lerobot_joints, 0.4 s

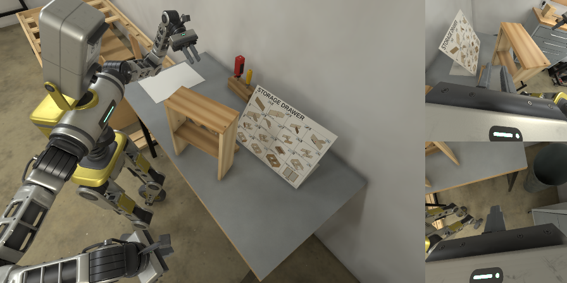R joints 139 86 -123 105 -70 79 153, 422 -376 314, 33 35 -88, 72 -70 0, 0. L joints 5 57 51 121 110 -95 -16, 342 347 411, 62 -64 -46, -72 -69 0, 20. Torso joints 449. Base. Camera 565 -495 1001, -10 59 -80, 99 17 0
{"right_j1.pos": 138.6, "right_j2.pos": 86.0, "right_j3.pos": -122.7, "right_j4.pos": 104.8, "right_j5.pos": -69.9, "right_j6.pos": 79.0, "right_j7.pos": 153.3, "right_grip.pos": 0, "left_j1.pos": 5.5, "left_j2.pos": 56.6, "left_j3.pos": 51.4, "left_j4.pos": 121.0, "left_j5.pos": 110.4, "left_j6.pos": -95.2, "left_j7.pos": -16.3, "left_grip.pos": 18, "t1.pos": 448.5, "forward.pos": 0.0, "left.pos": 0.0, "turn_left.pos": 0.0}

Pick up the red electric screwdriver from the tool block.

{"right_j1.pos": 138.5, "right_j2.pos": 86.0, "right_j3.pos": -122.7, "right_j4.pos": 104.9, "right_j5.pos": -70.0, "right_j6.pos": 78.9, "right_j7.pos": 153.5, "right_grip.pos": 0, "left_j1.pos": 5.4, "left_j2.pos": 56.4, "left_j3.pos": 51.9, "left_j4.pos": 121.1, "left_j5.pos": 110.5, "left_j6.pos": -95.5, "left_j7.pos": -16.3, "left_grip.pos": 18, "t1.pos": 448.5, "forward.pos": 16.3, "left.pos": -0.5, "turn_left.pos": -5.7}
